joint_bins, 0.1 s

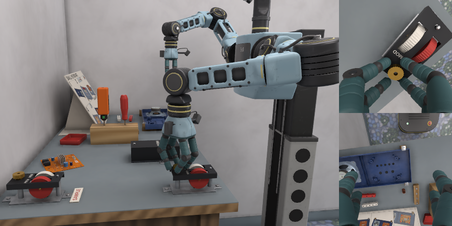R joints -12 133 23 122 -51 74 130, 381 -255 255, 0 0 -100, 0 100 0, 112, tips 19 -66 131, 19 66 131, -19 66 131, -19 -66 131. L joints 23 88 -34 117 -98 81 166, 383 392 71, 1 0 -100, -73 68 0, 13, tips 19 15 132, 19 -15 131, -19 -15 131, -19 15 131. Torso joints 722. Base. Camera 428 1073 353, -3 -98 -20, -100 3 1

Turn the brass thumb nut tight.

128 128 128 128 128 128 128 255 128 128 128 128 128 128 128 128 128 128 128 128 128 128 128 128 128 128 127 25 128 126 128 128 130 128 128 130 128 128 126 128 128 128 128 128
